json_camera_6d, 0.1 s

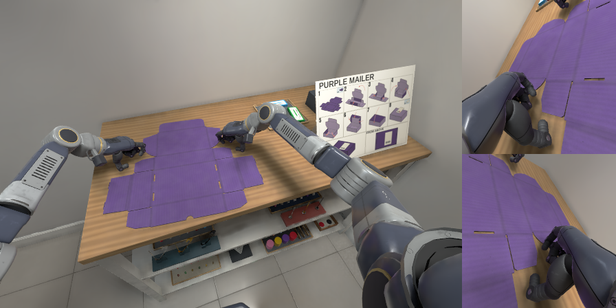R -4 -27 796, -11 65 75, -88 -42 23, 30, tips 16 16 107, 16 78 108, 6 44 74, -10 40 66, -21 39 59. L -354 28 742, 7 62 79, -60 65 -46, 30, tips 16 -16 107, 16 -78 108, 6 -43 74, -10 -40 66, -21 -39 60. Base. Head -13 46. Camera 571, 0 -69 -72
{"right": {"position": [-0.004, -0.027, 0.796], "rotation": [-0.462, 0.639, -0.615, -0.880, -0.417, 0.228], "gripper": 0.030, "thumb": [0.016, 0.016, 0.107], "index": [0.016, 0.078, 0.108], "middle": [0.006, 0.044, 0.074], "ring": [-0.010, 0.040, 0.066], "little": [-0.021, 0.039, 0.059]}, "left": {"position": [-0.354, 0.028, 0.742], "rotation": [0.796, 0.441, -0.415, -0.602, 0.653, -0.459], "gripper": 0.030, "thumb": [0.016, -0.016, 0.107], "index": [0.016, -0.078, 0.108], "middle": [0.006, -0.043, 0.074], "ring": [-0.010, -0.040, 0.066], "little": [-0.021, -0.039, 0.060]}, "base": [0.000, 0.000, 0.000], "head": [-0.224, 0.805]}

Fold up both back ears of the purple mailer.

{"right": {"position": [-0.006, -0.027, 0.796], "rotation": [-0.461, 0.640, -0.614, -0.880, -0.415, 0.229], "gripper": 0.030, "thumb": [0.016, 0.016, 0.107], "index": [0.015, 0.078, 0.108], "middle": [0.006, 0.044, 0.075], "ring": [-0.010, 0.040, 0.066], "little": [-0.021, 0.039, 0.059]}, "left": {"position": [-0.356, 0.029, 0.743], "rotation": [0.796, 0.440, -0.416, -0.601, 0.654, -0.458], "gripper": 0.030, "thumb": [0.016, -0.016, 0.107], "index": [0.016, -0.078, 0.108], "middle": [0.006, -0.044, 0.075], "ring": [-0.010, -0.040, 0.066], "little": [-0.021, -0.039, 0.060]}, "base": [0.000, 0.001, 0.001], "head": [-0.223, 0.805]}
